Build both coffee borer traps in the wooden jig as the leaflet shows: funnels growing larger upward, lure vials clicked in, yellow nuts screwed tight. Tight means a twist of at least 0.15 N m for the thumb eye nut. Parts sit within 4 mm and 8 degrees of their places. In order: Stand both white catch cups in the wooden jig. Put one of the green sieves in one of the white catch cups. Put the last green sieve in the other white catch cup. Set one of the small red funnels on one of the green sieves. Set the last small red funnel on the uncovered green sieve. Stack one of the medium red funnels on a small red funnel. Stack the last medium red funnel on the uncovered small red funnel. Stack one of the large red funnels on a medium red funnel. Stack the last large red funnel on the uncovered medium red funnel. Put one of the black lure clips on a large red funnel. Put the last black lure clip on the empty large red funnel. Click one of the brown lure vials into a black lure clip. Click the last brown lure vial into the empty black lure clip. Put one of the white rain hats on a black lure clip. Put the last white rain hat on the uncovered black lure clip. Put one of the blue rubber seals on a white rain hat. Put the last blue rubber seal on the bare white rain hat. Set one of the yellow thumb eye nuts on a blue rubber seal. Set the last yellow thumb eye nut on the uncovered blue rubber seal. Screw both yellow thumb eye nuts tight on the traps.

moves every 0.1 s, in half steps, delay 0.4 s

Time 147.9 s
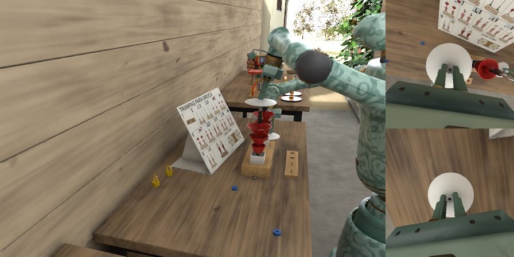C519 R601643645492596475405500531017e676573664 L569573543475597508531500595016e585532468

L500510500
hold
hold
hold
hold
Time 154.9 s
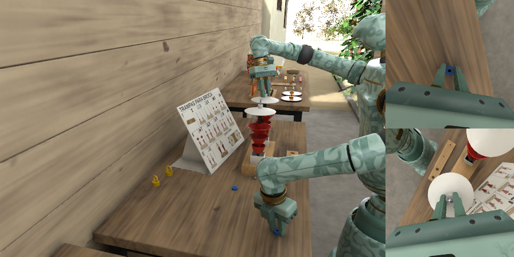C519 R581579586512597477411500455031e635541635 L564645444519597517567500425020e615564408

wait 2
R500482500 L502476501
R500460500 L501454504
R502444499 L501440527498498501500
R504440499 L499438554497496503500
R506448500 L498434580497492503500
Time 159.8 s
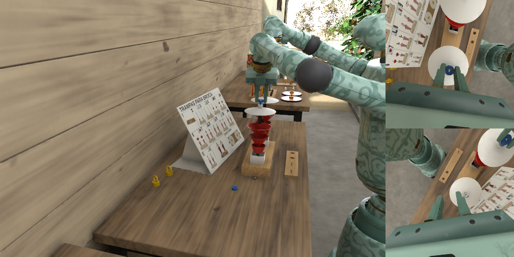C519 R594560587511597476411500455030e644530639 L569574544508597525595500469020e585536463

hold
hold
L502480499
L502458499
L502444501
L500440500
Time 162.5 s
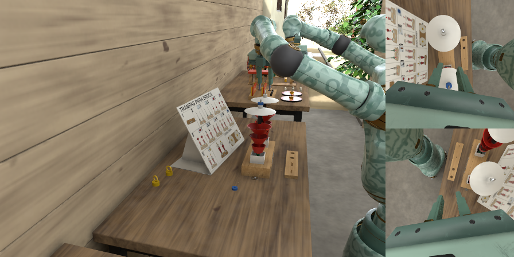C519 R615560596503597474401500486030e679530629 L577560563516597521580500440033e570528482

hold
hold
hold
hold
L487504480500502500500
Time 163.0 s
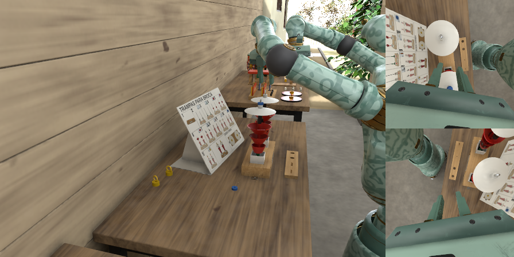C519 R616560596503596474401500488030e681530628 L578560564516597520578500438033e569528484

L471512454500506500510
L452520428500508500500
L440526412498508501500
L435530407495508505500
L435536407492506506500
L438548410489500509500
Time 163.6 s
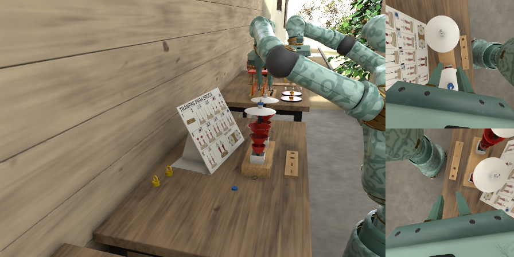C519 R616560596503596474401500488030e681530628 L574561558516597520577500436043e566530476

L442562417487494511500
L450578428489492509500
L460590437492490506500
L468600445495488503500
L472604451498490501500
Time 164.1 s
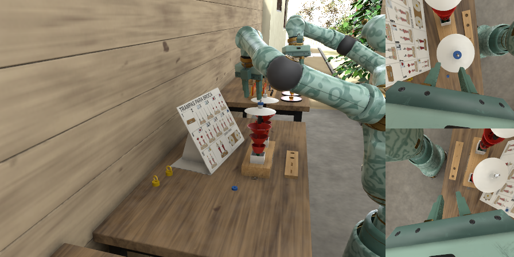C519 R616560596503596474401500488030e681530628 L557572535512598514575500433043e564535457

L476606454500492500500
L478608454503492497500
L480608455507494496500
L481608457509494496500
L481604457510496494500
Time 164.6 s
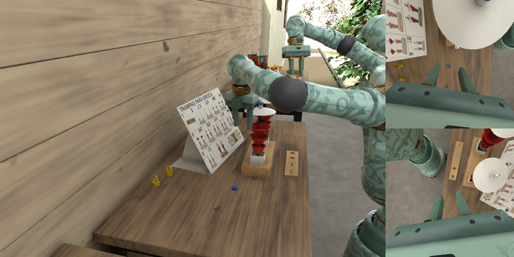C519 R616560596503596474401500488030e681530628 L548597520508599511580500440043e564548444

L482598460508496494500
L485580467507498496500
L491556474507498498500
L496528486
hold
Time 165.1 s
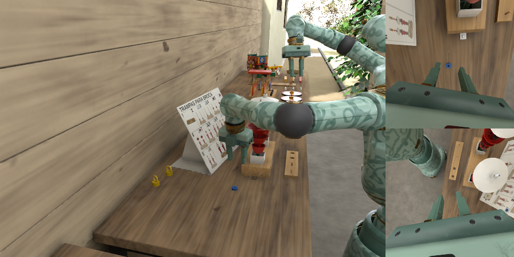C519 R616560596503597474401500488030e681530628 L542625509512598518583500444043e566561435

L500498500500500500500
hold
hold
hold
hold
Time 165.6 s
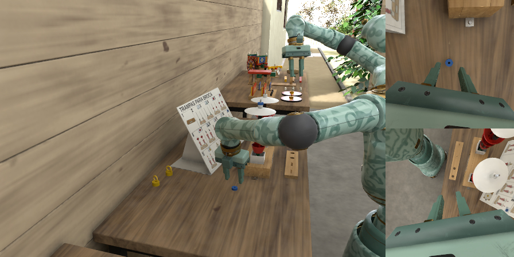C519 R616560596503597474401500488030e681530628 L540635505514597521584500445043e568564433

L504520507500500500496e495500511
L508542515
L509548513
L506540508
L503522503
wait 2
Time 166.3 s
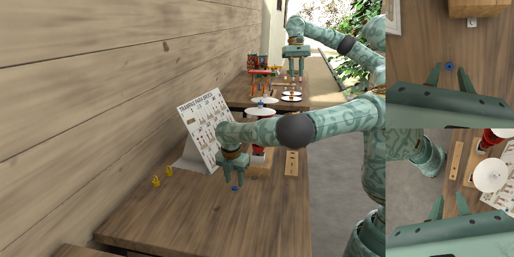C519 R616560596503597474401500488030e681530628 L541642507514597521584499445039e566565436

L501500498502500501478
hold
hold
hold
hold
hold
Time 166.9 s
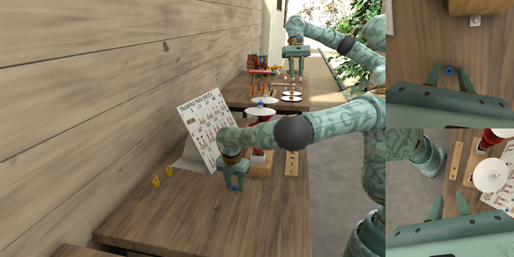C519 R616560596503597474401500488030e681530628 L542645507515596522584499446026e566566436

L499476502
L501448502
L505416504498498501500
L511398505498494501500
L518384511495492503500
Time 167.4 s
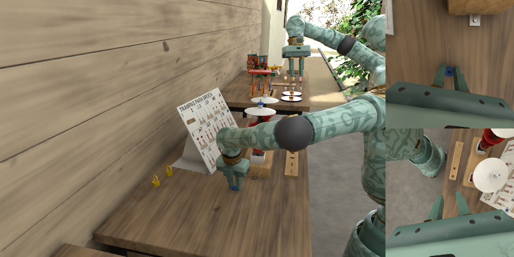C519 R616560596503597474401500488030e681530628 L542644508514597522584500446020e566566436

L525380515493490502500
L529378523493490502500
L532382528493490502500e495452519
L536384535493488502500e491448531
L538388542493488502500e490444541
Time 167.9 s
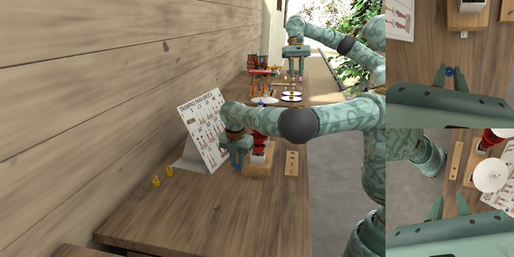C519 R616560596503597474401500488030e681530628 L545618510511597520587500450020e567558433

L542392549493488502500
L544394556493488502500
L548404566496488501500
L548412574496488501500
L549424583498488501500
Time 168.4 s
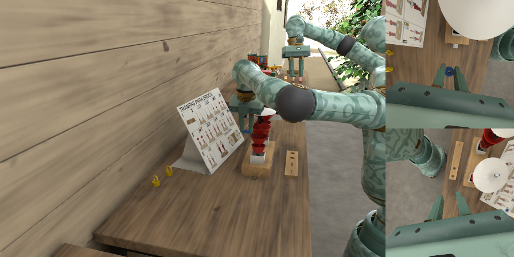C519 R616559596503597474401500488030e681530628 L554588519506599514591500459020e566545441

L553432592499486502500
L553446600502486501500
L551460606504486499500
L547478611507484498500
L544494614511482497500
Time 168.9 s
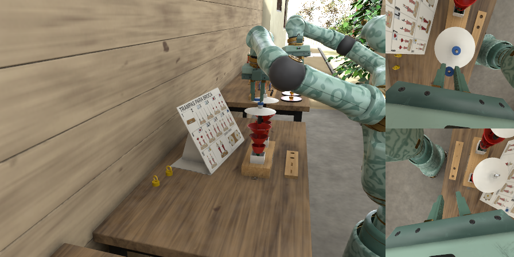C519 R616560596503597474401500488030e681530628 L566567539503599511595500470020e566530463

L540510615515480498500
L533522609517482499500
L525526588515484498500
L515524563513488499500
L505514533508494500500
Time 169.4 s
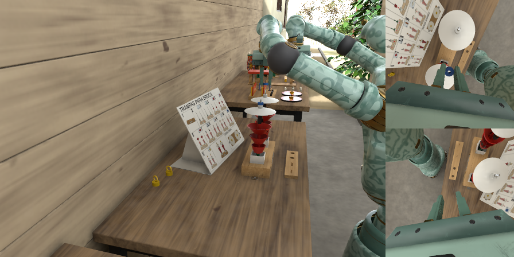C519 R616560596503597474401500488030e681530628 L578562568503598517599500485020e570527489

L501506511
hold
L501500498502500501500
hold
hold
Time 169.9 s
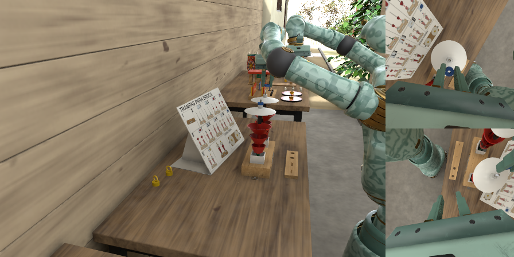C519 R616560596503597474401500488030e681530628 L582566582502597525600500494020e572531499

hold
L499506516
L499514531
L500516529
L500514515
L501510502
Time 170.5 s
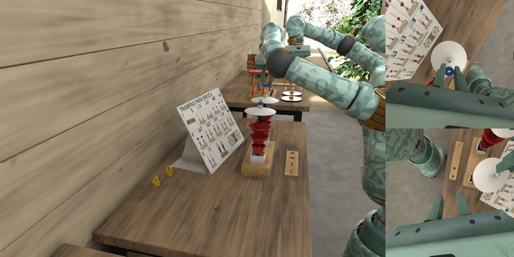C519 R616560596503597474401500488030e681530628 L582567582502597526600500494020e572532500

L501512498
L500512500
L500512500
hold
L501502498
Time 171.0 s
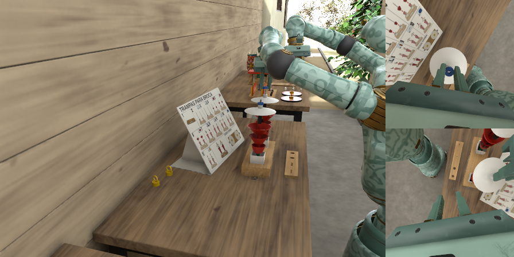C519 R616560596503597474401500488030e681530628 L582570587502597526600500494020e573534503

hold
hold
L502506499
L502512499
L501516498
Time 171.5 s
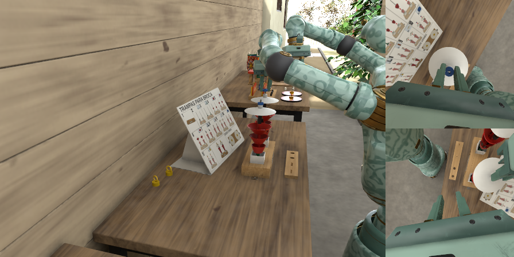C519 R616560596503597474401500488030e681530628 L582573587502597526600500494020e573535503

L500514500500498500514
L502510501
hold
hold
L501498498
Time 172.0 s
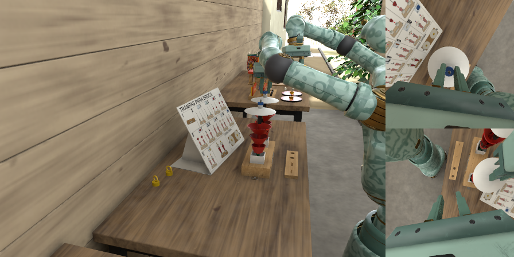C519 R616560596503597474401500488030e681530628 L582576587502597526600500494020e572537503

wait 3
L502476499
L501452498
L499438498
L495440495502500501500
L478460481511500499500
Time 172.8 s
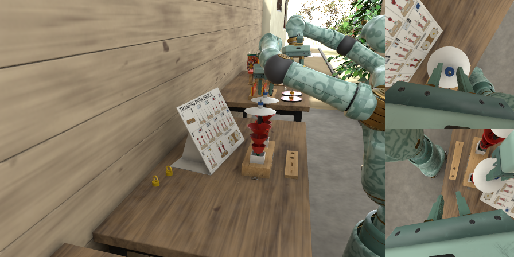C519 R616560596503596474401500488030e681530628 L582575587502597526600500494034e572536503

L456482465517500499508
L432506445523500498500
L421522434527500499504
L414532428527498499500
L413534425525496499500
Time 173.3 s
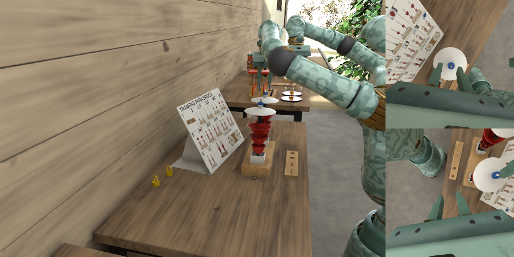C519 R617560596503596474401500488030e681530628 L577563584502595532600500494042e571532497

L413534427523494498500
L413536427521492498500
L411538427519490499500
L408538428516488501500
L408538430516486502500
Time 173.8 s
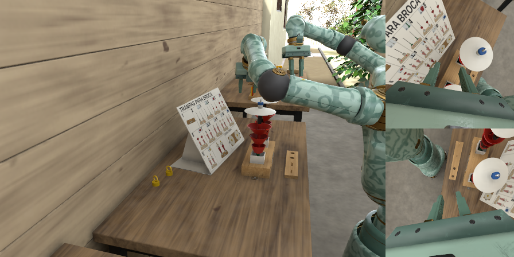C519 R616560596503596474401500488030e681530628 L555571566502584554600500497046e560547468

L407540432514482502500
L406544436512480501500
L404548442510478501500
L403554447508474502500
L403560454507472504500
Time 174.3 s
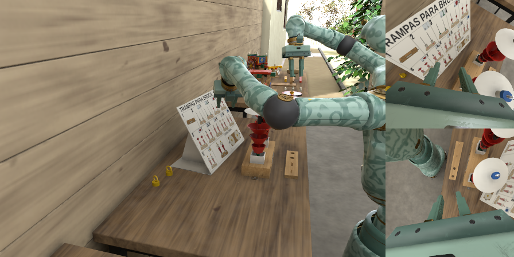C519 R616560596503597474401500488030e681530628 L531581548494575566600500509046e562559447

L407566463505468504500
L408574472504466501500
L413584484504464501500
L419590494503464503500
L425592501501464504500
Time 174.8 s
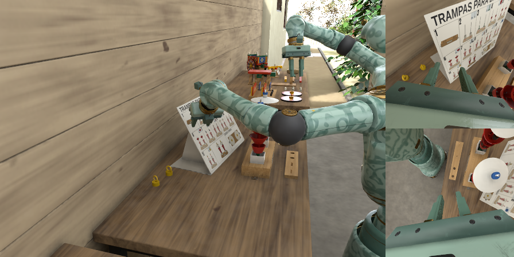C519 R616560596503597474401500488030e681530628 L505596535477569568595500531046e564566442

L433590508501464504500
L451576513501472502500
L467554514501480502500
L483528508499488502500
hold
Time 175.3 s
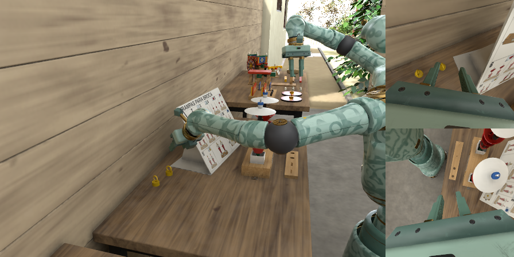C519 R616560596503597474401500488030e681530628 L484619534456568559580500559046e562576453

hold
hold
hold
hold
hold
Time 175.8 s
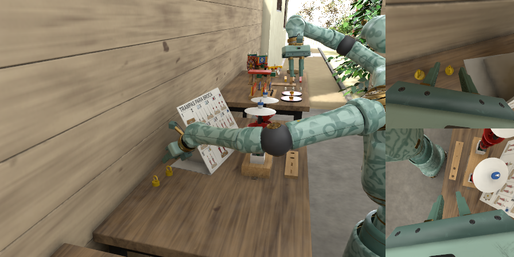C519 R616560596503597474401500488030e681530628 L479626535450567555574500567046e562579459

L499516510
L497536518
L495548519
L493550517
L494546513502500501500
L498542508
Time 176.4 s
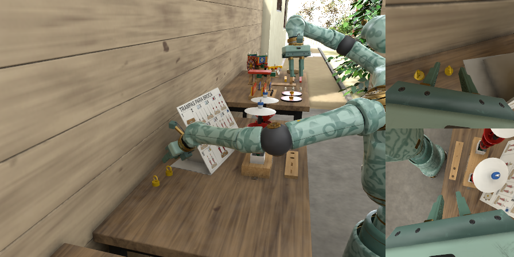C519 R616560596503597474401500488030e681530628 L479629537450567555575500567046e562581462

L497534503
L497528503
hold
L500504500
L499500502
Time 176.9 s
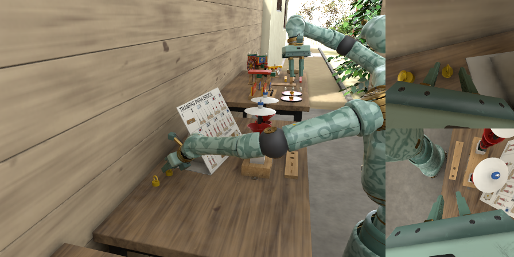C519 R616560596503597474401500488030e681530628 L477641540451567556575499566046e564588471

L500500500
hold
hold
hold
L499498498
